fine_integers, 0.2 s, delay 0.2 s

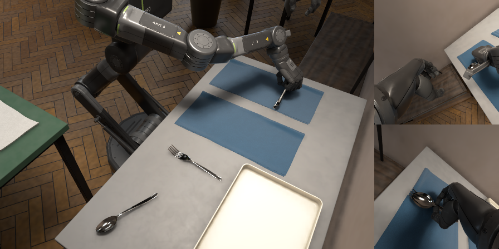R 590 122 16, 0 0 -100, 99 -14 0, 0, tips 18 36 106, 19 52 108, 7 45 63, -10 43 56, -22 42 51. L 529 301 244, 0 0 -100, -100 6 0, 39, tips 15 -20 124, 21 -74 125, 4 -75 125, -12 -75 122, -27 -77 109. Base. Camera 640 -800 767, -30 58 -75, 88 48 1
59034,12232,1639,23701,20582,-54,0,1756,3558,10577,1922,5185,10760,669,4476,6277,-1046,4337,5562,-2212,4187,5082,52873,30149,24373,21464,-22883,18,3940,1518,-1984,12421,2097,-7399,12533,412,-7450,12528,-1240,-7494,12167,-2730,-7653,10908,0,0,0

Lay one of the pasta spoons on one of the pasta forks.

58978,11985,1591,23701,20576,-62,0,1847,4108,10336,2029,4626,10441,669,4482,6276,-1068,4369,5539,-2172,4182,5082,52875,30130,24372,21466,-22882,8,3966,1447,-1967,12410,2094,-7341,12548,411,-7443,12532,-1245,-7499,12163,-2723,-7637,10908,9,15,0
